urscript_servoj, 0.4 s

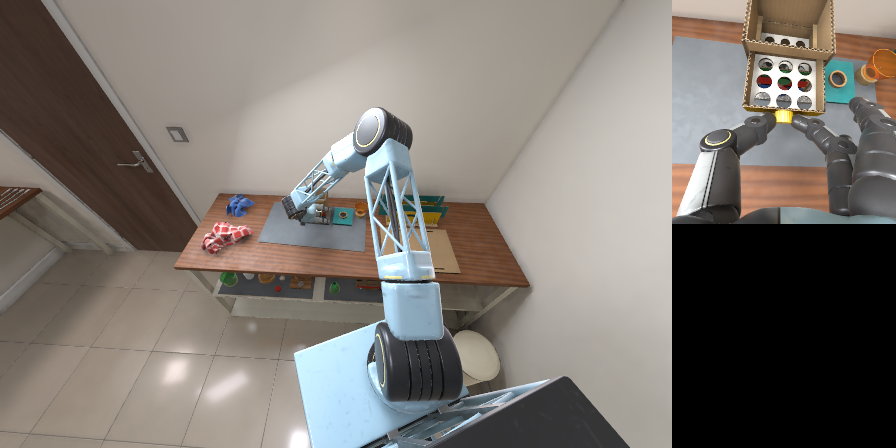R joints 18 58 39 105 70 -51 28, 833 38 939, 52 -32 -79, -42 -90 9, 18, tips 0 -22 175, 30 93 176, 0 19 178, -30 93 177. Torso joints 631. Camera 15 178 1780, 63 -22 -74, -32 -95 0
servoj([0.3091, 1.0170, 0.6738, 1.8386, 1.2255, -0.8841, 0.4882])
rq_move(225)
set_thumb([0.000, -0.022, 0.175])
set_index([0.030, 0.093, 0.176])
set_middle([0.000, 0.019, 0.178])
set_ring([-0.030, 0.093, 0.177])
set_torso([0.631])

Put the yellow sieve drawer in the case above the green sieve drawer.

servoj([0.3151, 1.0357, 0.6619, 1.7672, 1.2518, -0.8544, 0.4193])
rq_move(249)
set_thumb([0.000, -0.009, 0.170])
set_index([0.030, 0.094, 0.176])
set_middle([0.000, -0.001, 0.170])
set_ring([-0.030, 0.094, 0.177])
